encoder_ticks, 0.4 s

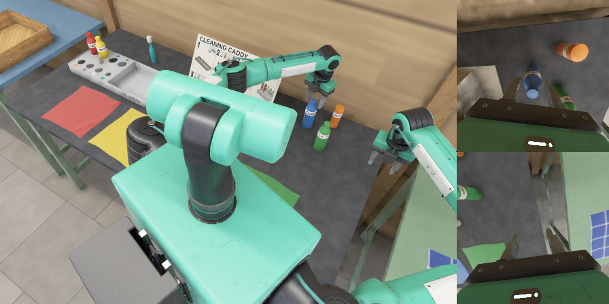R joints 84 30 -84 93 -99 90 -130, 636 -110 222, 8 2 -100, 22 -98 0, 56. L joints 77 22 -76 46 75 -88 24, 794 256 136, 0 1 -100, 1 -100 -1, 52. Torso joints 687. Base. Camera -90 -204 1008, 41 45 -79, 75 -67 0
3004,2390,1095,3107,921,3075,566,56,2924,2298,1182,2574,2897,1049,2318,52,687,0,0,2048

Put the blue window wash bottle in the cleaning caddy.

3004,2390,1095,3107,921,3075,566,56,2923,2297,1182,2573,2897,1050,2318,52,687,0,0,2048
